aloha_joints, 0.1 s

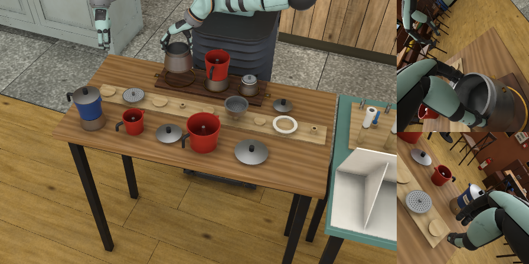R joints 34 98 -28 124 91 -58 49, 458 -337 971, 0 0 -100, 97 25 0, 24, tips 13 21 104, 18 57 105, 4 58 105. L joints 104 31 -88 112 80 -52 59, 375 -121 942, 0 0 -100, -34 94 0, 71, tips 13 1 105, 18 -83 106, 3 -82 105. Torso joints 225. Base. Camera 1501 292 1788, -66 -20 -73, -28 96 -1
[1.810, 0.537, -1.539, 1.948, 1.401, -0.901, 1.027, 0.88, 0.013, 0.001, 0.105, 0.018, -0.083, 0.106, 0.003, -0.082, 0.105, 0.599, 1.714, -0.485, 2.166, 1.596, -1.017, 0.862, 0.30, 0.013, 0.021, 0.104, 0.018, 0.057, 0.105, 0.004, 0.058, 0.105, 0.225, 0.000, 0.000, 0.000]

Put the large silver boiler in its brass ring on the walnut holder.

[1.736, 0.497, -1.580, 1.921, 1.279, -0.877, 1.052, 0.69, 0.013, -0.018, 0.106, 0.017, -0.072, 0.108, 0.004, -0.073, 0.105, 0.594, 1.711, -0.488, 2.164, 1.590, -1.013, 0.860, 0.30, 0.013, 0.021, 0.104, 0.018, 0.058, 0.105, 0.004, 0.058, 0.106, 0.227, 0.000, 0.000, 0.000]
